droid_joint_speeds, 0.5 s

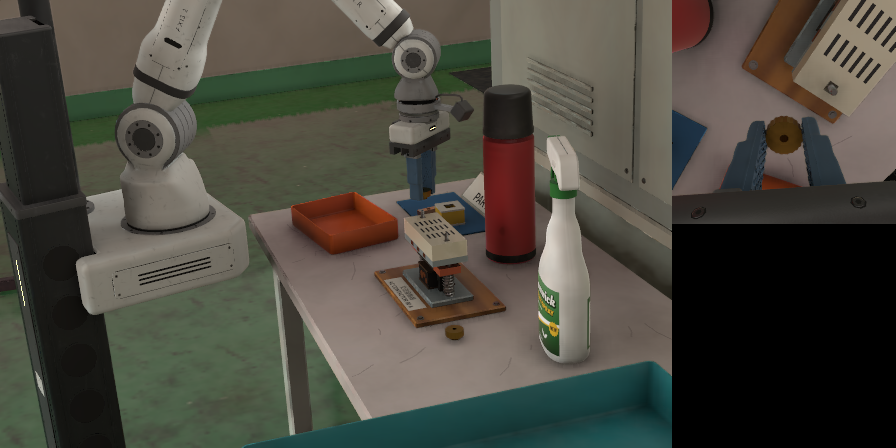R joints 39 20 118 -1 42 -154, 408 -283 942, -1 0 -100, -90 -44 1, 26. Torso joints 481. Camera -471 -1783 1553, 40 84 -36, 89 -46 -8

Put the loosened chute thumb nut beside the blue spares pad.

[-0.25, 0.37, 0.10, 0.00, -0.47, 0.76, 0.83, 0.000]
